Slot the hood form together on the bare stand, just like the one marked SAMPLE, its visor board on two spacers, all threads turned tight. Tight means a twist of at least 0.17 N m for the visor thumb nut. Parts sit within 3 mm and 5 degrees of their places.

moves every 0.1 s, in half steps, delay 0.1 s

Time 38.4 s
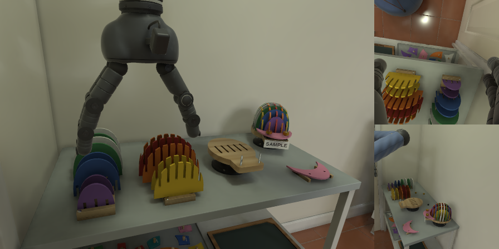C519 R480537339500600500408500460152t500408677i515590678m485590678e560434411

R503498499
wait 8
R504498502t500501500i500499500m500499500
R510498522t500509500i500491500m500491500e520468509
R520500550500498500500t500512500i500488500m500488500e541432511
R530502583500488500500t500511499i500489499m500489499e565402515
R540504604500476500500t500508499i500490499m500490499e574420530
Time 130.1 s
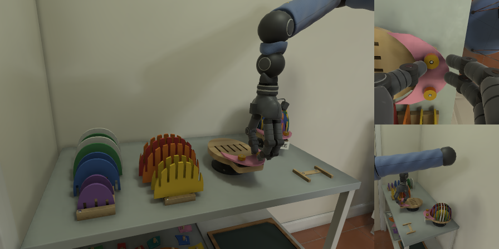C519 R560577413502600493531493405029t500472677i515523678m485523678e634445480

R536498476t500505499
R526498461t500506498e498500499
R503496447t500507498e463494495
R475494437t500507498e430492491
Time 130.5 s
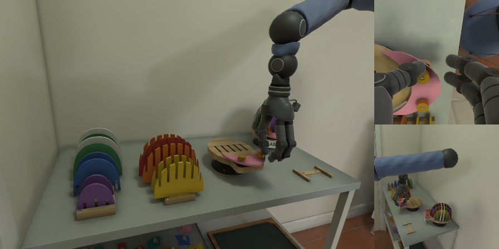C519 R567577411502600493531493405030t500471678i515523678m485523678e638446480

R448494458t500505499
R433496499t500500501
R455500533t500498501
R494500550t500497501
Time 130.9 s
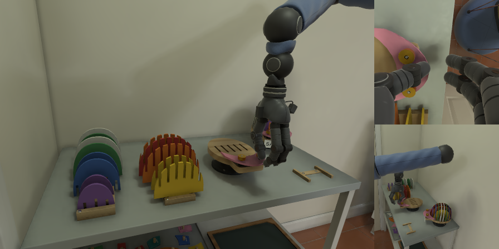C519 R558577404503600494531493405022t500478676i515523678m485523678e624444478

R524500545e564506508
R535498530t500498500
R542500509
R543500492
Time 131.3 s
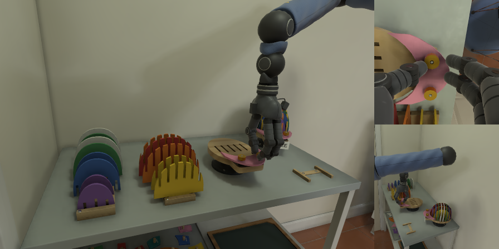C519 R560577414502600493531493405028t500473677i515523678m485523678e634445480

R536498476t500504499
R526498461t500506499
R503498447e464496498
R478496436t500507498
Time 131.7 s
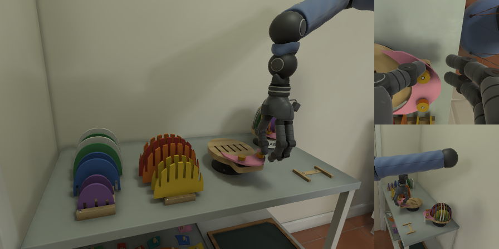C519 R567577411502600493531493405030t500471677i515523678m485523678e639446480

R448494458
R433496499t500500499
R453498534t500498501
R492500549e543504506
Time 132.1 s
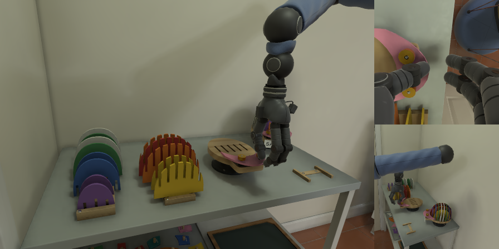C519 R558577404503600494531493405023t500478676i515523678m485523678e624444478

R523500543t500498501e562504507
R536498528e564508508
R531498513e546508505
hold
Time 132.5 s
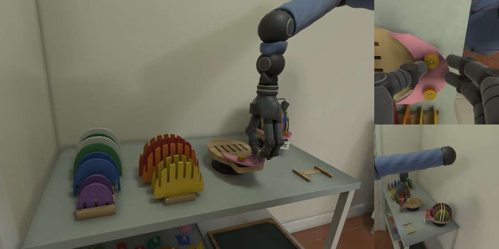C519 R560577413502600493531493405028t500472677i515523678m485523678e634445480

R504500495t500503499
Rt500504499
hold
R499498497504472502500t500505499
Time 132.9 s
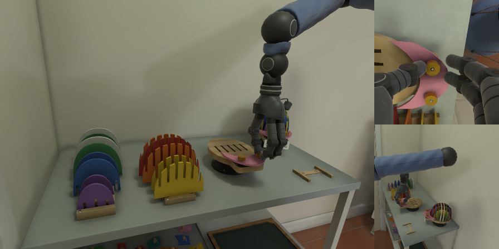C519 R561577414502600493531493405028t500473677i515523678m485523678e636445480

R493500501511430505500e480492500
R491500501512406507500t500505499
R494498498507402503500e488492497
R500498496502404501500t500499500
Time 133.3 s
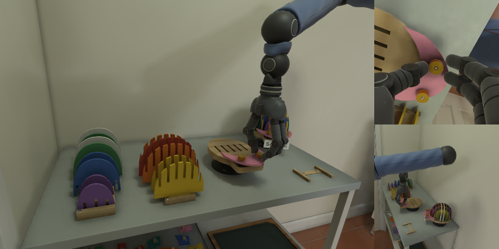C519 R560578415500600499568499426024t500477676i515523678m485523678e633444479

R500496496500404500500e504498500
R500496496500404500500
R500498496500404500500t500499500e501498498
R500498496500404500500t500499500
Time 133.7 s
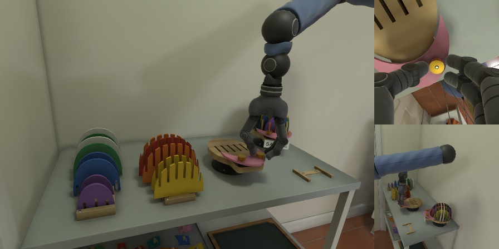C519 R560577415500600500599500489025t500476676i515523678m485523678e631442479

R500496496500406500500e506498501
R500498496500406500500
R502498496502404501500e504498500
R502498496500404500500
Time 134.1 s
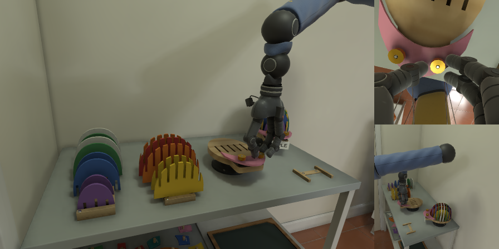C519 R560578415500600500582500557026t500475676i515523678m485523678e630441478

R502496496500404500500e510500502
R502498496500406500500
R502500496500406500500e506500501
R502502496500412500500t500504500i500495500m500496500
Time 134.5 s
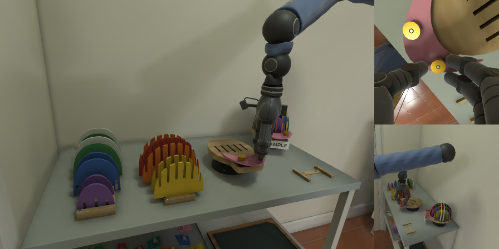C519 R560578415500600500525500597026t500475676i515523678m485523678e630441478

R500500496500444500500i500494500m500495500
R500500496t500504500i500494500m500495500e512520507
Rt500504500i500499499m500495500e514522508
Rt500504500m500499500
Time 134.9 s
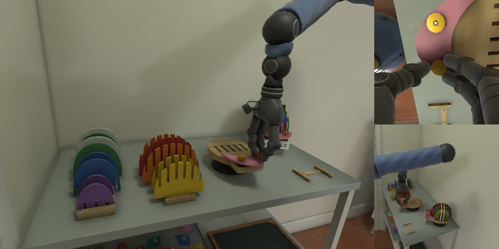C519 R560578414500600500482500598018t500479676i515519679m485520678e630442478

Rt500504500
Rt500502499i500497499m500497499
R502498496500506500500t500508496i500491497m500490496
R499498497500540500500t500515493i500485495m500484494
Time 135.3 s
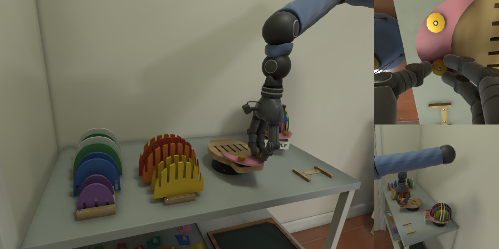C519 R560578414500600500482500598015t500482677i515520678m485519679e631443479

R499498497500576500500t500517493i500484495m500483494e504506500
R499496497500594500500t500516493i500486495m500485494
R499496497500598500500e508506501
R499498497500598500500
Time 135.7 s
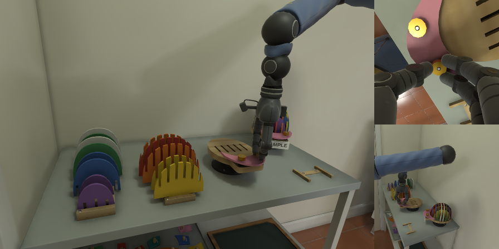C519 R560578414500600500529500596011t500483675i515516677m485516678e631443479

R499496497500598500500e504506500
R499496497500596500500
R501498498500598500500
R501496498500598500500e510506502
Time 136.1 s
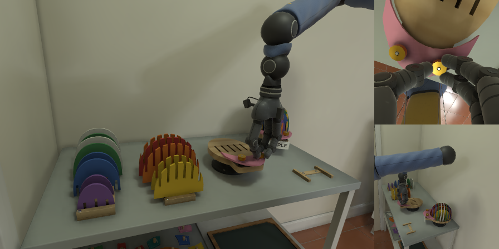C519 R559579415500600500585500552011t500483675i515516677m485516678e631444479

R501496498501596498500
R501496498501596498500
R503496499500598500500e509508499
R503496497500596500500
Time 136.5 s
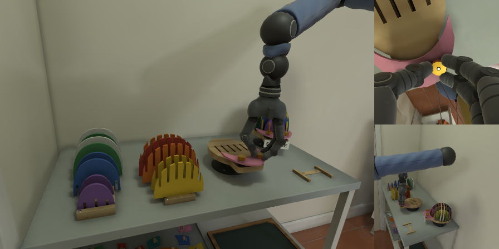C519 R559579415500600500598500482011t500483676i515516677m485516677e632446480

R503496497500596500500e512508503
R503498497500598500500
R503496497500596500500e507506499
R504496495500598500500
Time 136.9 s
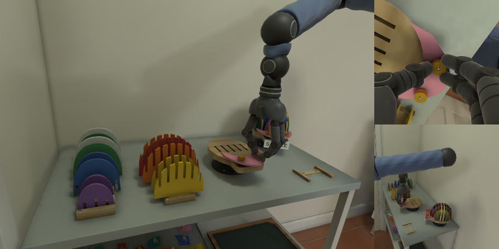C519 R560579416500600500562500422011t500483676i515516677m485516677e633447480

R504496495500596500500e512506503
R504496495500596500500
R504496495500598500500e510508502
R504496495498598499500
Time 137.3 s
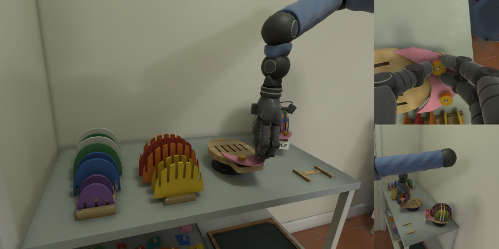C519 R560579416500600501485501401011t500482676i515515677m485516677e633448480

R502496494498598499500e511506500
R503496493500596500500
R503496493500596500500e508506501
R503496493500598500500e508506501
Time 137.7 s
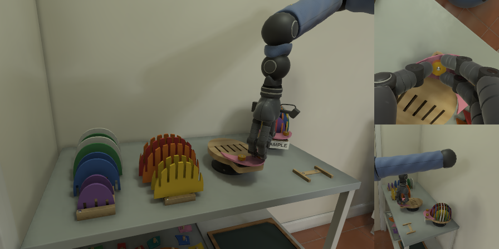C519 R561579416500600500430500429011t500482676i515515677m485516677e634448480

R501496492500598500500e511508505
R501496492500598500500e513510506
R501498492499598502500e509508499
R500498496500598500500i500491496m500483493e512506503
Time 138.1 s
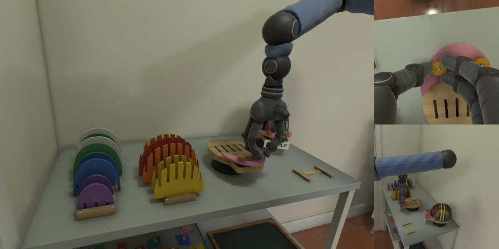C519 R561578415500600500400500493011t500483676i515514677m485518678e634449481

R501498498500588500500i500493497m500480492
R500498500500554500500
R502500501502520501500i500496498m500479492
hold
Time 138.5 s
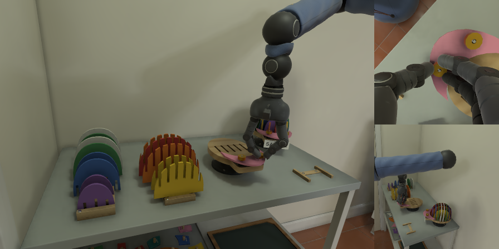C519 R561578414500600500413500550008t500485675i515510675m485520678e634450481

hold
R501496503500500500500t500511496i500498500m500484495
R498494504t500503499i500499500m500495499
Rt500499500i500501500m500501500
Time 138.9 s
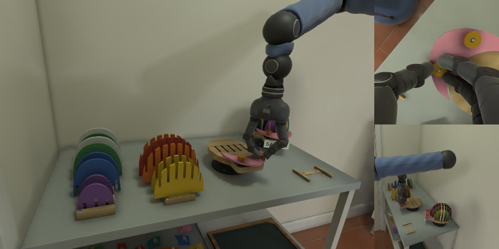C519 R561578414500600500414500551008t500485675i515511675m485520679e634450481

Rt500498500i500502500m500503500
R500498500t500498500i500504500m500505500
R500496500502494501500t500497499i500505500m500505499
R502496501502460501500m500503499e507496499
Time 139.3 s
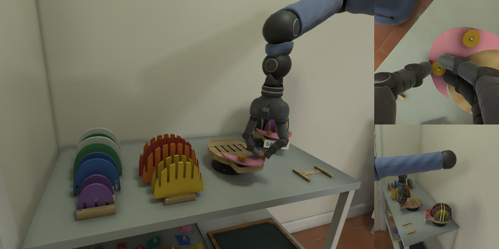C519 R561578415500600500414500551013t500481676i515512675m485522679e634450481

R501498498501422498500i500504500m500501500
R499498497501406498500
R499498497500404500500i500503501e507498499
R501498498500406500500t500498501i500504502m500499500
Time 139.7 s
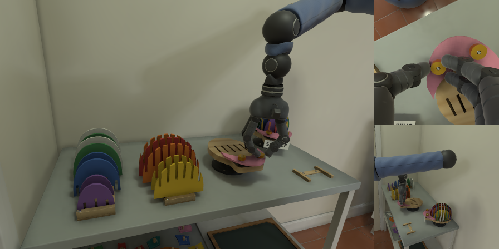C519 R561578415500600500400500506019t500479675i515517675m485525678e634449481

R501496498500404500500t500497502i500505502
R500496500500404500500i500504502e507500499
R500498500500404500500t500498501i500503501
R498498499500404500500e504498500
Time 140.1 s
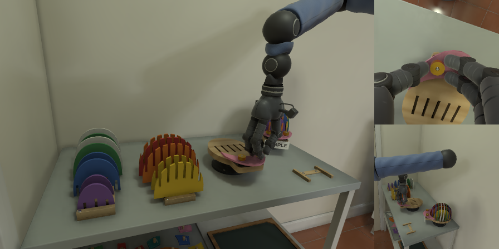C519 R561578415500600500420500440024t500476676i515521677m485524678e634448480

R497498497500404500500t500499500
R497498497502404501500i500501500e504498502
R499500497502404501500
R499498497500422500500t500505500i500495500m500494500
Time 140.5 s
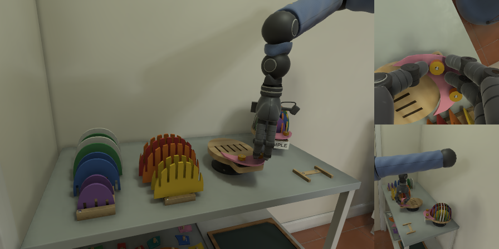C519 R560578416500600500480500402026t500475676i515523678m485524678e633447480

R501500498500460500500i500495500
R500500500m500494500
Rt500499500i500495500m500494500
Ri500495500m500498500
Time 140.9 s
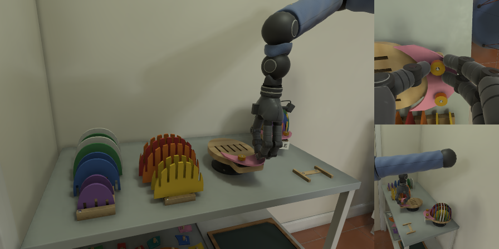C519 R560578416500600500516500401017t500479677i515519678m485519679e634448480

R500498496m500499499
Rt500507498i500497498m500494497
R501498498500518500500t500512496i500494497m500490496e503498497
R501498498500556500500m500491497
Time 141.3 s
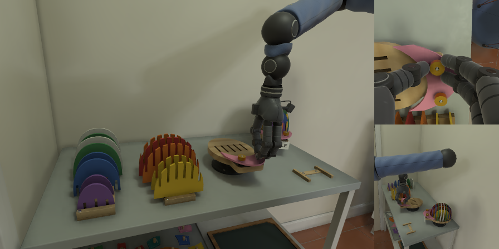C519 R560578416500600500515500401016t500478677i515516678m485517678e634448480

R502498496500584500500t500512496i500492497m500489497
R503498497500596500500t500513495i500491496m500488496e512510503
R502498496500598500500t500515494i500490496m500487495
R502498494500598500500t500516493i500490496m500484493e506504501
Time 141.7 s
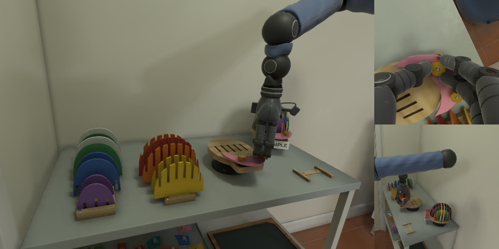C519 R561578416500600500463500407010t500482676i515513676m485516678e634448480

R502500494500598500500i500492497m500483493
R500500496500596500500i500495498m500480492e506508501
R499502497500598500500i500498500m500479492
R499504497500598500500t500508497m500487495e507510503
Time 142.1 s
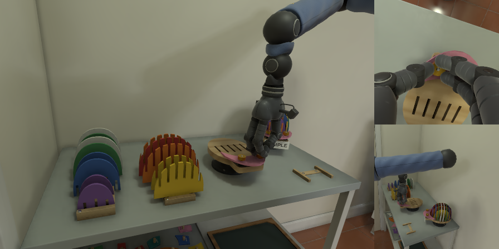C519 R561578415500600500411500455002t500487673i515506674m485516678e634448480

R501506498500598500500t500503500m500488496
R501506498500598500500e507512503
R501498498500484500500t500502500i500505501
Rt500498502i500507503m500490497
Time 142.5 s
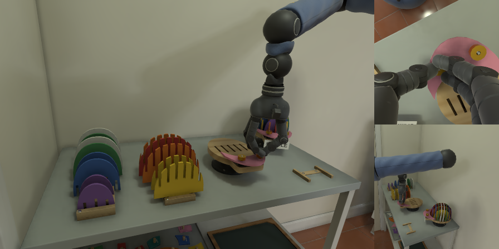C519 R561577414500600500403500525000t500491672i515503673m485518678e634449480

Rt500501501i500504502m500489497
Rt500498502i500505502m500494499
Rt500496502i500507503m500495499
R499498497500500500500
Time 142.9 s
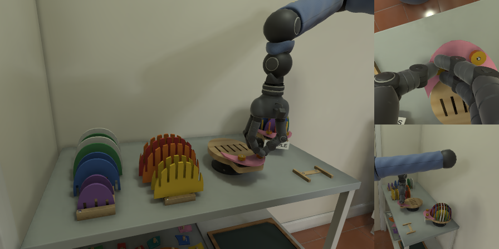C519 R561577415500600500400500501000t500490673i515505674m485515678e634449480

hold
Rt500499501i500504502m500494499
Rt500501500i500499500m500494499
R502498496500500500500m500494498
Rt500502499i500498499m500493498
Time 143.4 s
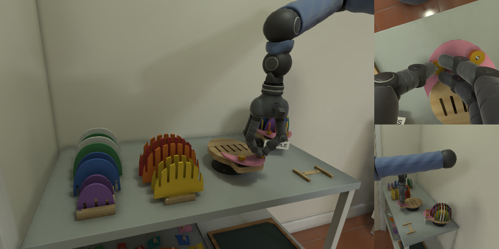C519 R560577415500600500400500502002t500488674i515511677m485514678e634449480

Rt500503499i500498499
R502498496t500503499i500498499m500492497
Rt500503499i500498499
Rt500501500i500500499m500494498
Rt500494501i500507501m500501499
Rt500488503i500514503m500508500
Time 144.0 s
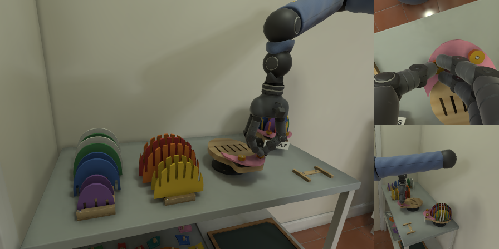C519 R560576415499600500400499502000t500489674i515508675m485513678e634449480

Rt500486503i500514503m500510500
R499498497m500511501
Rt500496500m500505500
hold
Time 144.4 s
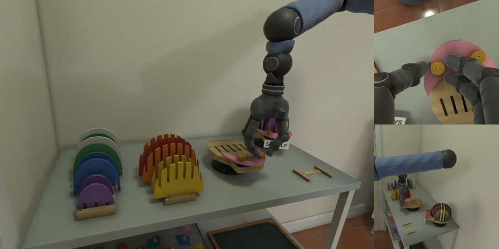C519 R561577415500600500400500502025t500476677i515522678m485523678e634449480

hold
R501500498500478500500
R502504501501444498500
R503506503501424498500e506502501
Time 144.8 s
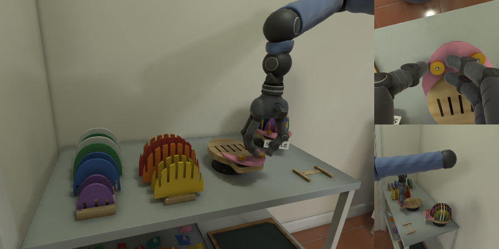C519 R561577415500600500401500490025t500475676i515523678m485524678e634449480

R501504503500414500500
R500502500500406500500
R501502498500404500500e504502500
R499504497500406500500
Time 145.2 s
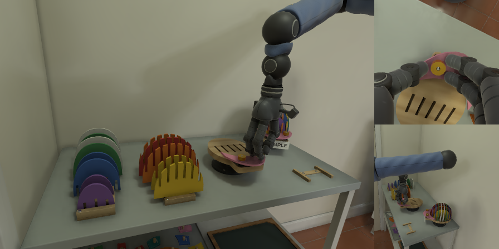C519 R561578416500600500428500431025t500475676i515523678m485524678e635450481

R499502497500432500500
R499500497500468500500
hold
hold
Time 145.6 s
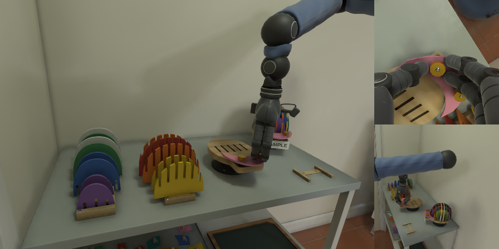C519 R560579416500600500461500408025t500475676i515523678m485524678e634450481

hold
Ri500501500
R501498498
R503500499
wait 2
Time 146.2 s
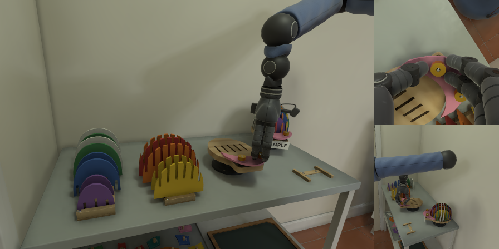C519 R561579416500600500461500408026t500476676i515524678m485524678e634450481

Ri500499500m500499500
Rt500504500i500495500m500495500
R502498496
Rt500504500i500495500m500495500
Rt500504500i500495500m500495500
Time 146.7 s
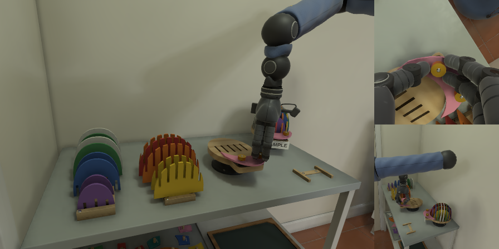C519 R561579416500600500461500408019t500479676i515520678m485520678e635450481

Rt500504500i500495500m500500499
Rt500501500i500495500m500501500
R501500498500504500500t500499500i500495500
R502500496500524500500t500504499i500497499m500496499e506500501
